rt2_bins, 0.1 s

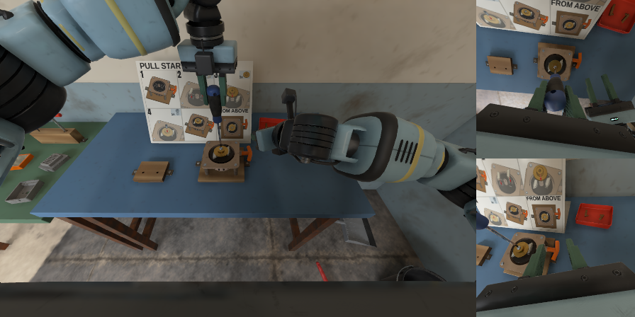R 563 -71 156, 74 28 -62, 35 -94 0, 40. L 577 58 261, 0 -1 -100, -12 -99 1, 33. Base. Head 0 50. Camera 203 0 473, 64 0 -76, 0 -100 0

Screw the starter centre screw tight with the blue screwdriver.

0 128 128 128 128 128 128 162 128 129 128 128 128 172 200 128 128 128 128 128
